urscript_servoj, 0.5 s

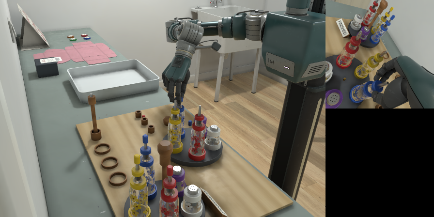R joints 77 48 -72 123 64 -73 40, 482 -42 184, -1 0 -100, 82 57 -1, 20, tips 14 28 124, 24 62 125, 6 63 125, -10 43 56, -22 42 51. Torso joints 624. Base. Camera 930 747 621, -39 -79 -47, -90 44 0
servoj([1.3422, 0.8409, -1.2498, 2.1529, 1.1253, -1.2757, 0.6934])
rq_move(202)
set_thumb([0.014, 0.028, 0.124])
set_index([0.024, 0.062, 0.125])
set_middle([0.006, 0.063, 0.125])
set_ring([-0.010, 0.043, 0.056])
set_little([-0.022, 0.042, 0.051])
set_torso([0.624])
set_base([0.000, 0.000, 0.0000])

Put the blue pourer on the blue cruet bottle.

servoj([1.3530, 0.8372, -1.2431, 2.1518, 1.1374, -1.2858, 0.6938])
rq_move(190)
set_thumb([0.014, 0.025, 0.124])
set_index([0.024, 0.065, 0.125])
set_middle([0.006, 0.066, 0.125])
set_ring([-0.011, 0.042, 0.056])
set_little([-0.021, 0.041, 0.052])
